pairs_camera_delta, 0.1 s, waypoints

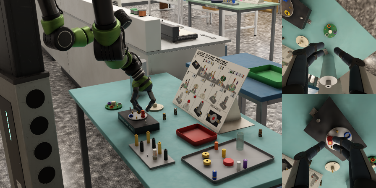R 11 64 1758, 5 93 35, -96 -6 28, 18, tips 0 -18 145, 12 17 147, -12 17 146. L -137 -150 1945, 5 94 34, -80 -17 58, 25, tips 0 22 146, 12 -20 147, -12 -20 147. Base. Camera 1511, -5 -94 -34

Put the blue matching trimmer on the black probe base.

R: position x=+19 y=-10 z=-45 rotation rx=-0.4 ry=+0.2 rz=-0.3 grip=+1 thumb thumb_x=+0 thumb_y=-1 thumb_z=+0 index index_x=+0 index_y=+1 index_z=+0 middle middle_x=+0 middle_y=+0 middle_z=+0 | L: position x=+0 y=+0 z=-1 rotation rx=+0.1 ry=+0.0 rz=+0.0 thumb thumb_x=+0 thumb_y=+0 thumb_z=+0 index index_x=+0 index_y=+0 index_z=+0 middle middle_x=+0 middle_y=+0 middle_z=+0 | base forward=+0 left=+0 turn_left=+0.0
